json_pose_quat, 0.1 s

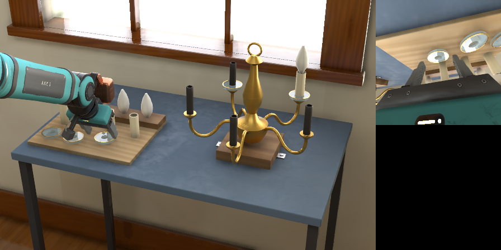R 634 0 51, 54 0 -84, 0 100 0, 68. Base. Camera -699 -711 912, 82 28 -49, 32 -95 -1
{"arm": {"position": [0.634, 0.000, 0.051], "rotation": [0.284, 0.001, 0.959, 0.000], "gripper": 0.068}, "base": [0.000, 0.000, 0.000]}

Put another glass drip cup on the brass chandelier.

{"arm": {"position": [0.648, 0.000, 0.030]}}
